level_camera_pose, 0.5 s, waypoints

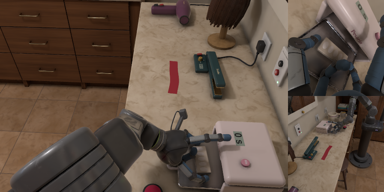R 162 665 425, 80 60 3, 3 0 -100, 102, tips 0 -59 147, 113 0 129, 0 59 147, 21 0 94. Camera 691, 0 70 72, 100 0 0
R540666356580560503503500400102t500500500i500500500m500500500r500500500

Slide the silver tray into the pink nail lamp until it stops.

R529663357579561499499500400101i502500498
